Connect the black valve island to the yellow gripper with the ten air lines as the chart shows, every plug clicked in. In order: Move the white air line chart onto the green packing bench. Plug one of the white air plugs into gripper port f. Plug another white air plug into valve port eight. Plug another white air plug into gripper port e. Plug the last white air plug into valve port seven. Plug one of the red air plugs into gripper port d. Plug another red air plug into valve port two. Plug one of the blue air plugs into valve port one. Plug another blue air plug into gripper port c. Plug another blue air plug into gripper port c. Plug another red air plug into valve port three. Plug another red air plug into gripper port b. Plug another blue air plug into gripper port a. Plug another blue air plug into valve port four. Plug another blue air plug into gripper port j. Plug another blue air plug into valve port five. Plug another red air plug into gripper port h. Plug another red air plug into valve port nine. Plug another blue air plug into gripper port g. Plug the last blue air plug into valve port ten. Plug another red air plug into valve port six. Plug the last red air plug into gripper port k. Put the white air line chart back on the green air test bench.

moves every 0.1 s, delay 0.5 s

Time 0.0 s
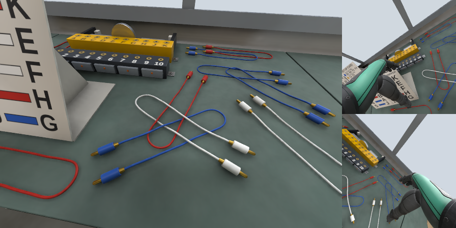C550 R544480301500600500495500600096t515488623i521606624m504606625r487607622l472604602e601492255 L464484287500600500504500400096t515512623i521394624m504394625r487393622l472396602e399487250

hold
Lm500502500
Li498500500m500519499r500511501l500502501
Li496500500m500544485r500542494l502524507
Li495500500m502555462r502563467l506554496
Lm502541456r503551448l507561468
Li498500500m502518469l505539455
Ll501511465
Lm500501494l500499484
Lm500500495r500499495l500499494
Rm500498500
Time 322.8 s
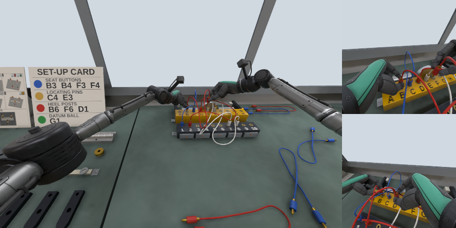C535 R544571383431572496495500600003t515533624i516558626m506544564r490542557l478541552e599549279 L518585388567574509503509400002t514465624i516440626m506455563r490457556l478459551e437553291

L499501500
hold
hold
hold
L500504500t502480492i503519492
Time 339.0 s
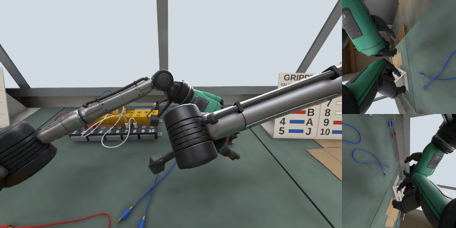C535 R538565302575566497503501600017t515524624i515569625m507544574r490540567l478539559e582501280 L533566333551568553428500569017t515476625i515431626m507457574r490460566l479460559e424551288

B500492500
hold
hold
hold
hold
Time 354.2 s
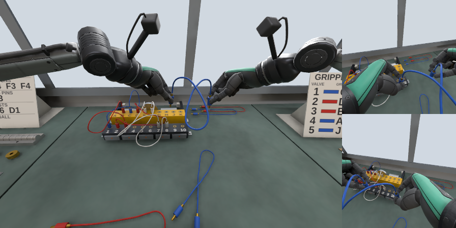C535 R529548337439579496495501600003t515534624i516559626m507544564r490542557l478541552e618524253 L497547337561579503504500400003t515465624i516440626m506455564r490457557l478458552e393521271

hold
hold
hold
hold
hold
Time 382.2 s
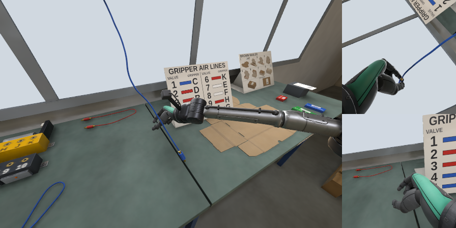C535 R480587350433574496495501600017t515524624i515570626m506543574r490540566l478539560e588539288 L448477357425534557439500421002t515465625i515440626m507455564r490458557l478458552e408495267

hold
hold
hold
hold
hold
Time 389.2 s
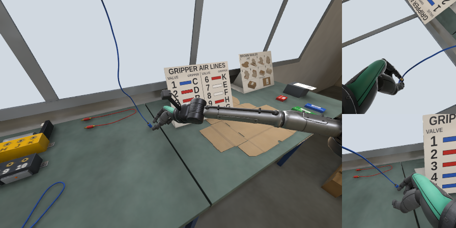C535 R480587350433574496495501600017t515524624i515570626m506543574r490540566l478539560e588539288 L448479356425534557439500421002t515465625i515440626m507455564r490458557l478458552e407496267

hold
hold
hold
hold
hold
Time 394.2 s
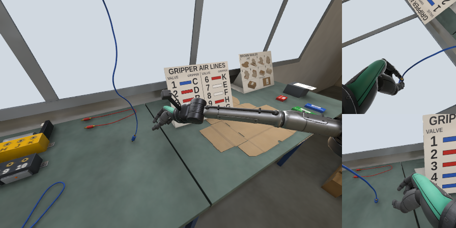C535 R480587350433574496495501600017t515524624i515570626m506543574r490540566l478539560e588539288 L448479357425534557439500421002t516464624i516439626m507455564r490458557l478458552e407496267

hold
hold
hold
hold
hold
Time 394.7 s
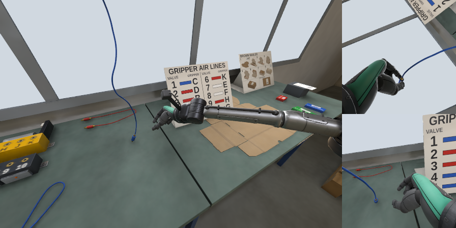C535 R480587350433574496495501600017t515524624i515570626m506543574r490540566l478539560e588539288 L448479357425534557439500421002t516464624i516439626m507455564r490458557l478458552e407496267

hold
hold
hold
hold
hold
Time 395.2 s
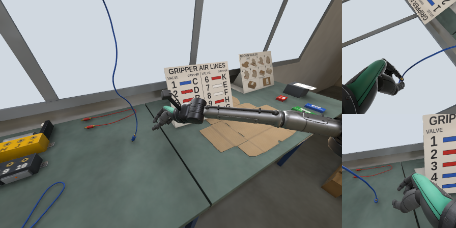C535 R480587350433574496495501600017t515524624i515570626m506543574r490540566l478539560e588539288 L448479357425534557439500421002t516464624i516439626m507455564r490458557l478458552e407496267

Rt500497500i500503500
R498501499 L500498500
R491508496500501504500 L500497500
R482517493500501510500
R472525490501500514500
R467528488501500516500
R467522491501500512500e481541499
R469512495501501506500e478526502
R473505497e479515503
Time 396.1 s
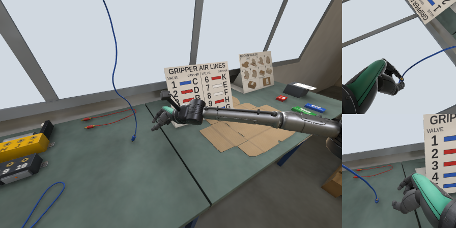C535 R477589350430571496495501600021t515522624i515572626m506543574r490540566l478539560e587544288 L448478357425534557439500421002t516464624i516439626m507455564r490458557l478458552e407495267

R479504498500500501500e483509503 L499499499
R489501499500500501500
hold
R500499500
hold
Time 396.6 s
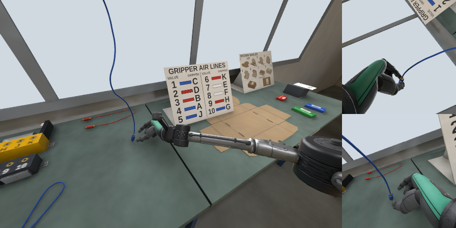C535 R462599346418557497495499600022t515521624i515573626m506543574r490540566l478539560e579560288 L448478357425534557439499421002t516464624i516439626m507455564r490458557l478458552e407495267

hold
hold
hold
hold
hold
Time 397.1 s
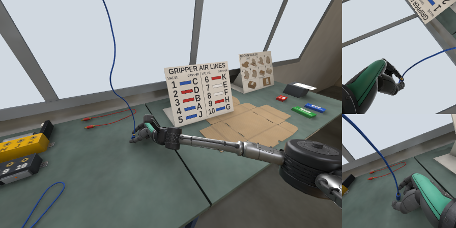C535 R456600345417556497496499600022t515521624i515573626m506543574r490540566l478539560e574563289 L447478357425534557439499421002t516464624i516439626m507455564r490458557l478458552e407495267

hold
R502501501501500506500t500503500i500497500
R505503501501500511500t500506500i500494500
R505503501501500508500
Rt500505500i500494500
Rt500504500i500494500
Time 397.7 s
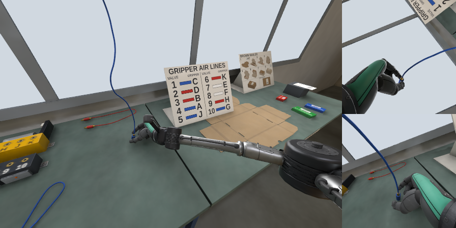C535 R456600345417556497496498600022t515521624i515573626m506543574r490540566l478539560e575563289 L447478357425534557439500421002t516464624i516439626m507455564r490458557l478458552e407495267

Rt500504500i500494500
R500500499t500504500i500494500
Rt500504500i501494500
Rt500505500i501494500
Rt500501499i500497499
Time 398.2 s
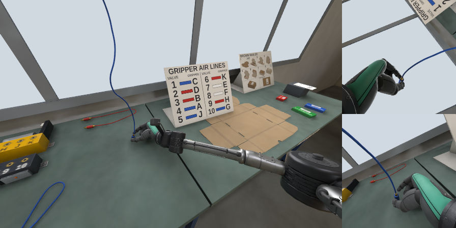C535 R457600346412547498496496600012t515528624i515566626m506543574r490540566l478539560e576569285 L447478357425534557439499421002t516464624i516439626m507455564r490458557l478458552e407495267

Rt501507498i501492497m500500499r500500499l501500499
Rt501513496i502487495m500500497r500500497l501500497
Rt502517494i503485494
Rm500500497r500500497l501500497
Rm500500497r500500497l501501497
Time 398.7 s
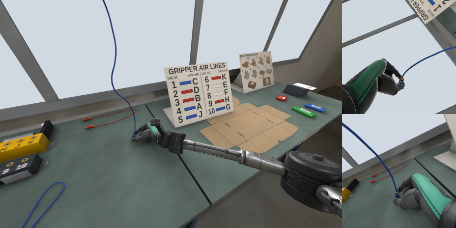C535 R457600346412547498496496600004t515532625i516559626m506543574r490540566l478539560e576569285 L447478357425534557439500421002t516464624i516439626m507455564r490458557l478458552e407495267

Rt502516495i502485494m500500497
Rm500500497r500500497l500500498
Rm500500497r500501497l500500498
hold
Rm500500497r500501498l500501498
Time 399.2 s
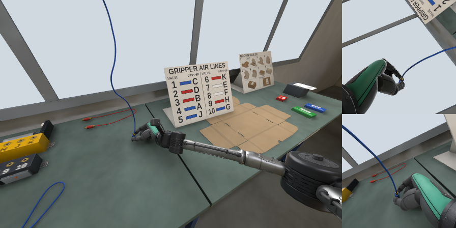C535 R457600346412547498496496600002t515533624i517557625m506544571r490540562l479539556e576569285 L447478357425534557439500421002t516464624i516439626m507455564r490458557l478458552e407495267

hold
Rm500500497r500501498l500501499
R500498500 L501502499499500499500
R500493500 L501509498498499496500
R501487499499500499500t503516495m500501499r499501499l500501499 L501519498496497492500
R501477498499500498500 L501533497493494486500
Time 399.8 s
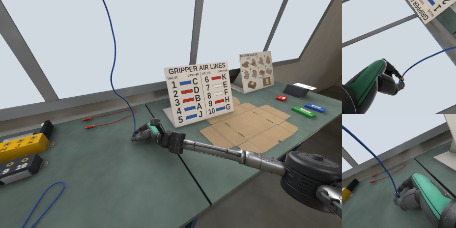C535 R457600346412547498496496600002t515533624i516557625m506544565r490541558l479540552e576569285 L447478357425534557439500421002t516464624i516439626m507455564r490458557l478458552e407495267

R502469498500500497500e506473508 L502546495490493481500e493512505
R503464499500500497500e507468509 L501553495489492478500t500491497e489516504
R504462499500500497500e506468507 L499556494489491477500t500489497i501511497e487519504
R504462498500500496500e506469506 L499558495488491476500i501512497r500499499e485523505
R504461498500500496500e505468504 L499556495488491476500t501489497m500500499l501500499e485524503
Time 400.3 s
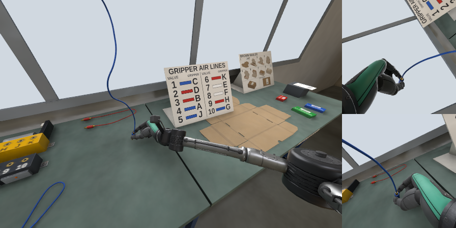C535 R458596346412548498496497600003t515533624i516557625m507544563r490542556l478541551e577567286 L448484356427543553442501419002t516464624i516439626m507455564r490458557l478458552e407497267

R505463497499499496500e505469502 L499557495488491476500t502488496i502513496e484526501
R507462497500499496500e506469500 L499556494488491476500t502489496i502511496e482527498
R511464497500500496500e508470498 L499554493488491476500e482527496
R514465496500500495500 L500546492489491476500t501489497e482525493
R516465496499500494500 L501532489491491475500t501488496i502513496
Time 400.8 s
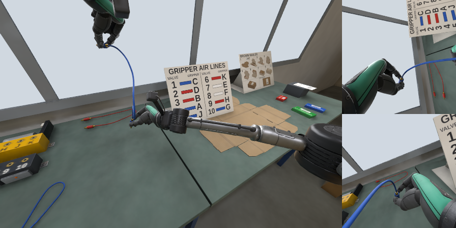C535 R460575345416554498496498600003t515533624i516557625m507545562r489543556l478542551e581549290 L449519352449581528458505409002t515464624i515440627m507455564r490457557l478458552e399509270

R518467495499500493500 L503519486493491474500t501489497i502511497
R520472494500499493500 L504508484495491473500t501487496i502513496
R523479493500499493500 L505502484496490472500t502486495i502514495
R527487491499499492500 L505500484496490472500t502484495i502516495
R529493490499500492500e519489486 L504500485496490473500t502483494i503518494
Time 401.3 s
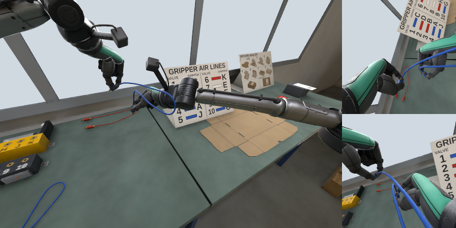C535 R466557343421561498496499600003t515533624i516557625m507545562r489543556l478542551e585533289 L451545346488599504476501403002t515464624i516440626m507455563r490457556l478458551e389522267

R529497490500500491500 L503501488498491474500e483511473
R527498491499499491500 L502501490499492477500t502485495i502516495
R520498493499499493500 L501500493499494483500t502484494i502518493
R512500496500500495500 L501501496499496489500t502486496i501515495r500500499
R505500499500500497500 Lt501491497i501510497
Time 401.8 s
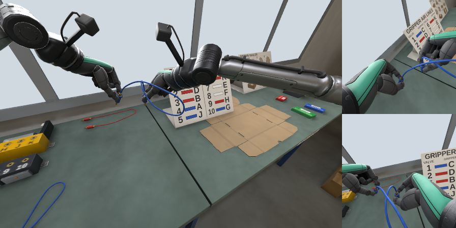C535 R480548339430571497495500600003t515533624i516557625m507545562r489543556l478542551e593525283 L455547338538593498495500400001t515464624i516440626m507455563r490457556l478458551e379531256

Lt501492498i501508498
Lt502491497m499500501r500500501l500500501
hold
hold
hold
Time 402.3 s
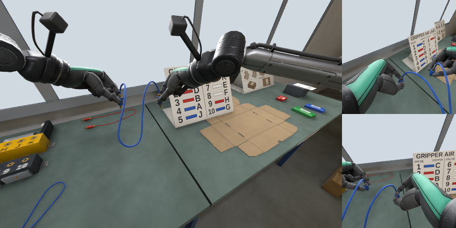C535 R489548336439579496495501600003t515533624i516557625m507545562r489543556l478542551e598523279 L457548335561579502505499400002t515464625i515440626m507455563r490457556l478458551e375534247

B500502501
B498507504
B497514509
B495521513
Lt501492498i502510497m500500501 B493528517
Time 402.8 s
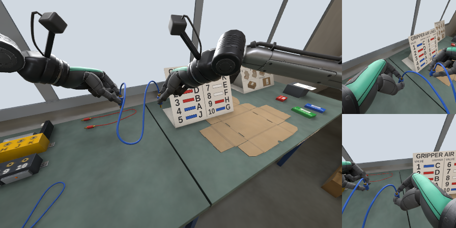C535 R489548336439579496495501600003t515533624i516557625m507545562r489543556l478542551e598523279 L457548335561579502505499400002t515464624i515439627m506455563r490457557l478458552e375534247

R498500499 L497500499 B492534520
B491539524
B489543527
B488547529
B488551531
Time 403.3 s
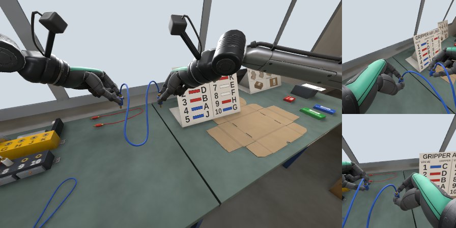C535 R489548336439579496495501600003t515533624i516557625m507545562r489543556l478542551e598523279 L457548335561579502505499400002t515464624i515439627m506455564r490457557l478458552e374534247

Rt504516495i502485495 B487554533
B486556534
B485556535
B485556535
B486555534
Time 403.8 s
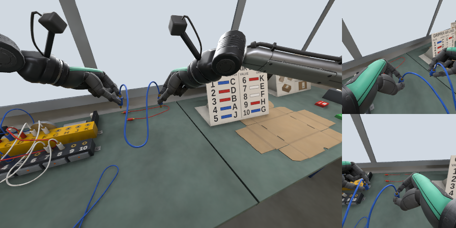C535 R489548336439579496495501600003t515533624i516557625m507545562r489543556l478542551e598523279 L457548335561579502505499400002t515465625i516440626m506455564r490457557l478458552e374534247

B487554533
Rt500512496i502487495 B487551532
Rt500507498i501492497 B488548529
Ri501493497m500500501 B490544526
Rt500507498i501493498r500500501l501500501 B491539524
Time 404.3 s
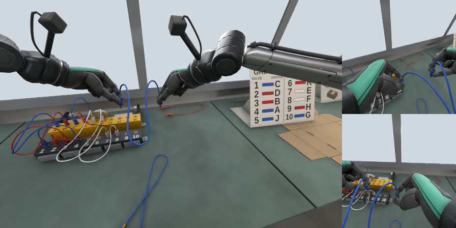C535 R489548336439579496495501600003t518533624i516558626m507545562r489543556l478542551e602523278 L457548335561579502505499400002t515465625i516440626m506455564r490457557l478458552e378534250

Lt502490497i501508497 B492533521
Rm500500501 B493527517
B495521513
B497515509
B499508504
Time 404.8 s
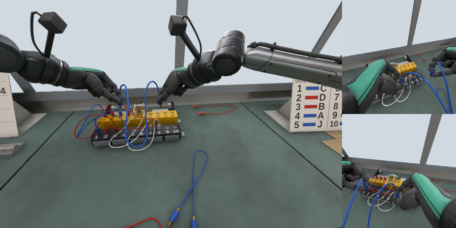C535 R489548336439579496495501600004t517533624i516558625m507545563r489543556l478542551e601523279 L457548335561579502505499400002t515465625i516440626m506455564r490457557l478458552e378534249

L502500501500500500500
hold
hold
hold
hold
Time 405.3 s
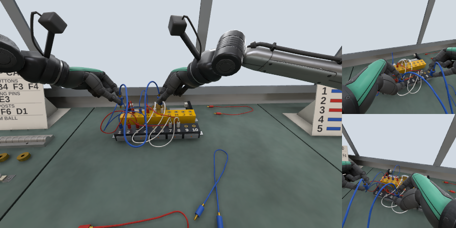C535 R489548336439579496495501600004t517533624i516558626m507545564r490543557l478542552e599523279 L457548335561579502505499400002t515465624i516440626m506455564r490457557l478458552e375534247

hold
Rt499507498i501492497
hold
hold
hold
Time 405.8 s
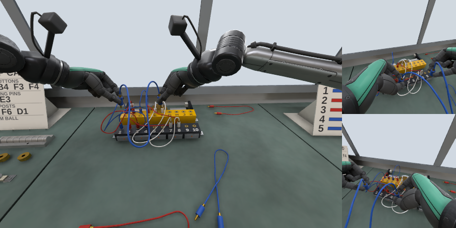C535 R489548336439579496495501600004t517533624i516558626m507545564r490543557l478542552e598523279 L457548335561579502505499400002t515465624i516440626m506455564r490457557l478458552e375534247

hold
hold
R506500504500503500500 L507500505500500499500
R514500510500506501500 L514500513501500498500
R525500519500510502500 L526500524502500497500
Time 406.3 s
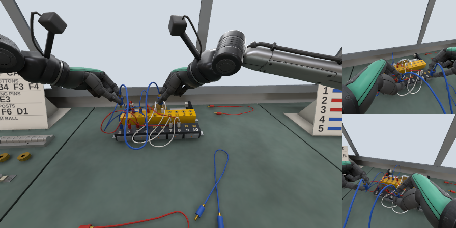C535 R489548336439579496495501600004t515533624i516558625m507545564r490543557l478542552e598523279 L457548335561579502505499400002t515465624i516440626m506455564r490457557l478458552e375534247

R534499526501514502500 L535500532502500496500
R540499530501517503500 L542500538502499495500t501490497i501510498
R542500532500518503500e511502490 L545501541502499495500t501488496i501511497m500500499e532500542
R543500532500516502500e509501491 L547501542503499495500t502487496i502513496r500500499e536498540
R542499532501514502500t501508498i501492498e507502493 L547500542503499496500t502485495i502515495l500500499
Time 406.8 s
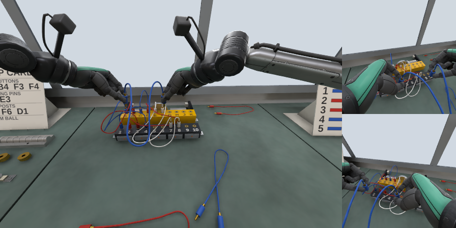C535 R493548339438578500501501600004t515533624i516558625m507545564r490543557l478542552e599524278 L461548339563578503504500400002t515465624i516440626m506455564r490457557l478458552e376535251

R543499533501512501500e506502494 L546499541502499497500t502484494i502516494m500500499
R543500533501510501500 L546501541502499497500t502482494i502517494
R542501533501509501500 L543508539502499497500i503517494
R540504532501509501500t502509498i502491497m500500499 L538517535502499497500t502483494
R537512529501509501500r500500499 L529531528
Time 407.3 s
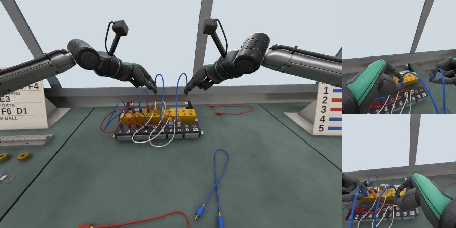C535 R515547356437575519530501596004t515533624i516558625m507545564r490543557l478542552e605525273 L484548360569572505504503400002t515464624i516440626m506455564r490457557l478458552e391535271

R532521525501509501500t502511497i502489496l500500499 L522543521502499498500
R524531519501508501500t501513496i501488496e501509501 L516550515502499498500e520522505
R516536513501507501500t502514495i502487495r500501499e501509501 L512552511501499498500e516522502
R510535507t502515495i502486495 L507547507e512521500
R505531503500502500500t502515495 L503539504e508518499
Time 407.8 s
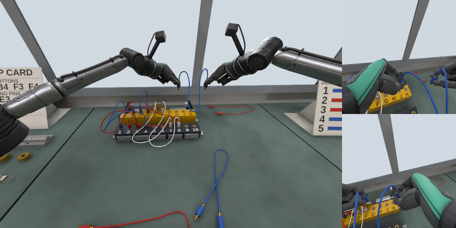C535 R537549375440574531546501589004t515533624i516558626m507545564r490543557l478542552e607528271 L506553380573568507504505400002t515464624i516440626m506455563r490457556l478458551e416536287

R502522500i502485494 L500526502e505512499
R500515499500501500500t502510497i502490496 L500517500501500500500t502487496i502512496
Rt501507498i501493498 L499507500t501491498i501508498
R499502499r500500501l500500501 L499504499t501491497l501500501
Rm500500501 Lt502489497i501510497
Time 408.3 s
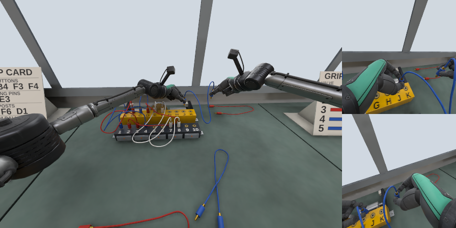C535 R547567383443572538556501583003t515533624i516557626m507545563r490543556l478542551e607534272 L514580387574566508505506400002t515464624i516440626m506455563r490457556l478458551e429549290

Rr500499501 Lt502488496i502513496l501500500
Lt502487495i502515495
Lt502485495i503516495
Lt502483494i503517494
Li503518494
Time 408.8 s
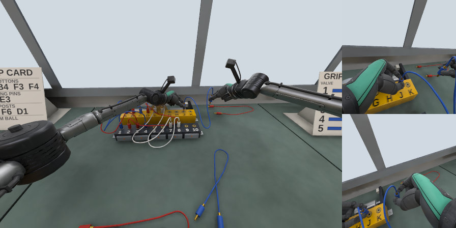C535 R547571383443572539557501582004t516533624i516558626m507545563r490543556l478542551e607535272 L514584387574567509505507400002t515464625i515439626m506455563r490457556l478458551e429552290

R500499500
L500500500
hold
hold
L500501499499495499500
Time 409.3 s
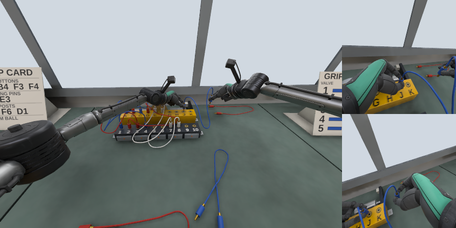C535 R547571383443572539557501582004t516533624i516558626m507545564r490542557l478542552e607535272 L514584387574567509505507400001t515464624i516440626m506455563r490457556l478458551e429551290

L500501498499489499500
R499499500 L500501497499485499500t502485495i503515495
L501501496500484498500t501490497i502510497
L502502498500489498500t501491497i501510497
L501504499500495499500t501489496i501512496
L500505500t501490497i501510497
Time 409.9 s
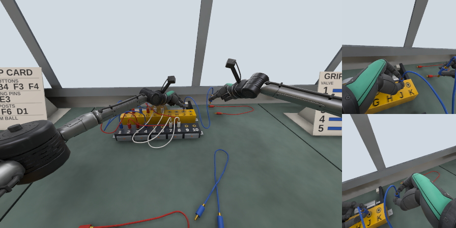C535 R547571383443572539557501582004t516533624i516558626m507545564r490542557l478542552e607535272 L514585387573567512510506401001t515464624i515440626m506455563r490457556l478458551e428550290

L500504500t501491497i501509497
L500502500m500500501
L500502499r500500501l500500501
Lt501489497i502511497
L500501500t501488496i502512496r499500500
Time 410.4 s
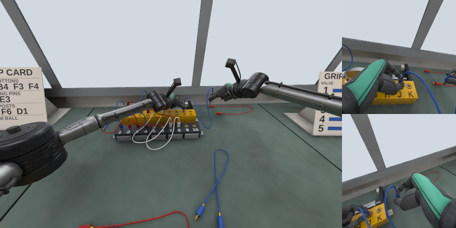C535 R547571383443572539557501582004t516533624i516558626m507545564r490542557l478542552e607535272 L514586386571566525529505404002t515464624i515440626m506455563r490457556l478458551e428553289

Lt501486496i502514496m500500499r500500499l500500499
Lt501485495i502516495
Lt502483494i503517494
Li503518494
L500502500t503475490i505525489m500500501l501500501
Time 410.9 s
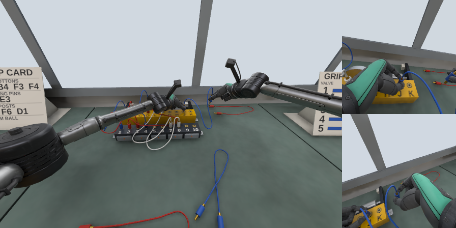C535 R547571383443572539557501582004t516533624i516558626m507545564r490542557l478542552e607535272 L514587386571566525529505404002t515464624i515440626m506455564r490457557l478458552e428553289

L501505500t505465482i507535481
L501509500t505464482i508536481
L500512499t504464481
L499513499m500500499
L499514499e500503499
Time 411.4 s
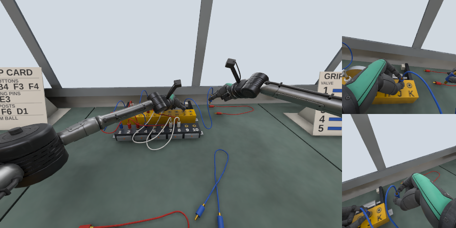C535 R547571383443572539557501582004t516533624i516558626m507545564r490542557l478542552e607535272 L514587386571566525529505404001t515464624i516440626m506455563r490457556l478459551e428553289

L500514499
hold
L500509499
L499509499
L499509500t503466482i508537480l500500499
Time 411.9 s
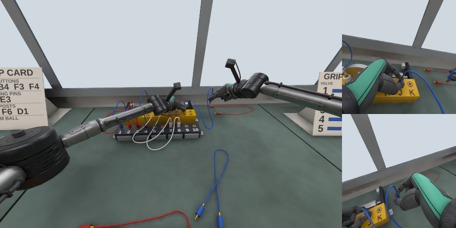C535 R547571383443572539557501582004t516533624i516558626m507545564r490542557l478542552e607535273 L514589387571565526529506404000t516463624i515440626m506455563r490457556l478459551e428555289

L499509501
L500509501
L501509500
L501507500
L501504500
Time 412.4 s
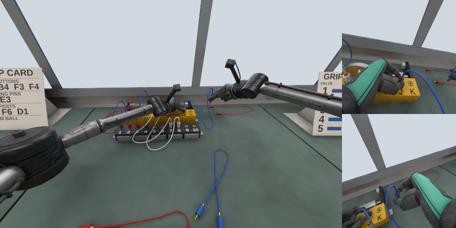C535 R547571383443572539557501582004t516533624i516558626m507545564r490542557l478542552e607535273 L514590387571565526529506404000t517462624i516440626m506455563r490457556l478459551e428555289

L501502500
L500502500
Lt502466482
hold
hold
Lt501480492i504522491
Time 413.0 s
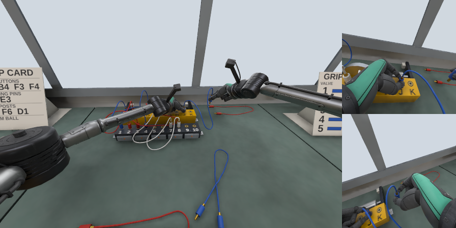C535 R547571383443572539557501582004t516533624i516558626m507545564r490542557l478542552e607535273 L514590387571566525529506404000t517463624i516440626m506455563r490457556l478459551e428554289

Lt500498500i500502500
Lt500501500i500499500
Lt500501500i500499500
Lt500502499i500499499
Lt500502499i500498499
Lt499508500i499493499m500500502r500502502l500501501
Lt499508500m500501507r500502506l501502505
Li500497500m500500506r500500505l501501504
Lm500500503r500501503l501501506
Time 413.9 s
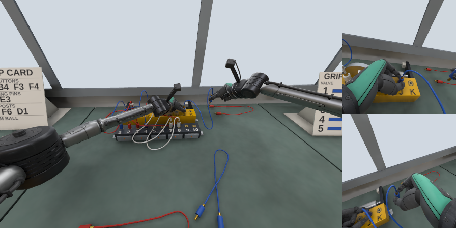C535 R547571383443572539557501582004t516533624i516558626m507545564r490542557l478542552e607535272 L514591386571566525529505404004t516465624i515437627m506455563r490457556l478459551e428554289

Li500502500m500502504r500500502
Rt500506498i501491497 Lt500500501m500502504r500500502l500501504
R497500498 L500498499r500500502l500500502
R490500496 L500495499m500500502r500500502
R479500492501500500500 L497489499m500499502r500500502
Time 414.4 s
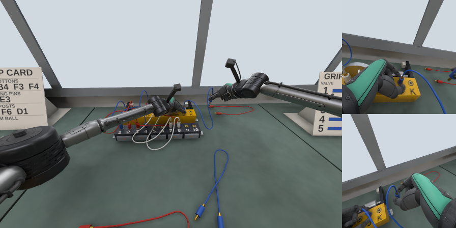C535 R547571383443572539557501582004t516533624i516558626m507545564r490542557l478542552e607535272 L514591386571566525529505404015t515473624i515431626m506456568r490459561l479460555e428554289

R465500487 L493480498r500500502
R455501483501500499500 L484473496
R449500481502500499500t501508499i501493498e485498515 L472470493500501500500m500499501r500501501e471482495
R447500481e481497517 L461472491499503501500
R446500480501500499500e479499518 L450480490498505501500
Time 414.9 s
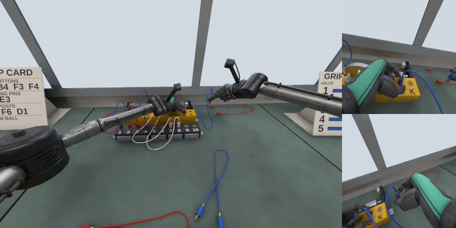C535 R544571382443572539557501582004t515532624i516557625m507545564r490542557l478542552e606535273 L514589386571566525529505404014t515474625i515432626m507458572r490459564l479461559e428554289

R447502480501499499500e474500520 L444487490498506501500
R447503481501499499500e472501520 L441491490498506502500
R447504481501500499500e468501520 L441492490498506502500
R447508480501500499500e465503519 L440497489498507502500
R451510481502500499500e464504517 L440498489498507501500
